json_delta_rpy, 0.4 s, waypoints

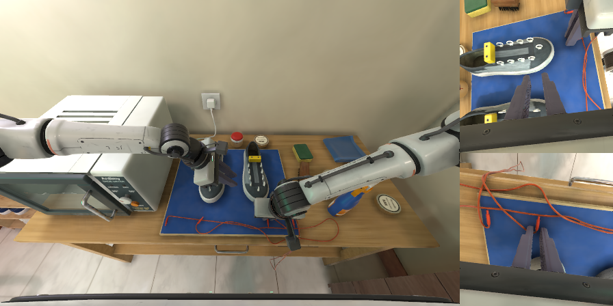R 355 -134 33, 20 -1 -98, 4 100 0, 13. L 441 -8 139, 14 -50 -85, -99 -3 -15, 22. Base. Head 0 49. Camera 148 0 609, 66 0 -75, 0 -100 0

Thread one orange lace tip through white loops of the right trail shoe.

{"right": {"position": {"x": -0.1, "y": -0.3, "z": -0.3}, "rotation": {"roll": 0.0, "pitch": -0.2, "yaw": 0.0}, "grip": 0.00}, "left": {"position": {"x": 0.0, "y": 0.3, "z": 0.0}}, "base": {"forward": -0.2, "left": 0.0, "turn_left": 0.0}, "head": {"pan": -0.1, "tilt": -0.1}}
